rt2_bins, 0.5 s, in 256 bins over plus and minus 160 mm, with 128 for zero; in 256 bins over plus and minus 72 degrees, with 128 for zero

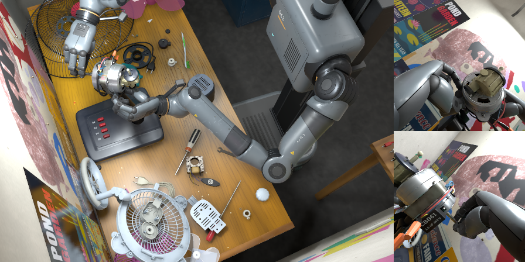R 766 -62 400, 36 37 -86, 46 73 50, 2, tips 17 37 123, 24 56 125, 6 55 124, -14 43 56. L 696 21 370, 70 -66 28, -60 -75 -29, 0, tips 17 -36 107, 25 -54 109, 6 -44 75, -13 -40 66. Base. Camera 676 587 1384, -16 -35 -93, -94 33 4

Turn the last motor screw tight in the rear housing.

0 128 128 128 128 128 128 255 128 128 128 128 128 128 128 128 128 128 128 128 129 129 130 170 106 118 255 131 113 120 127 140 120 128 128 124 128 128 124 128 128 128
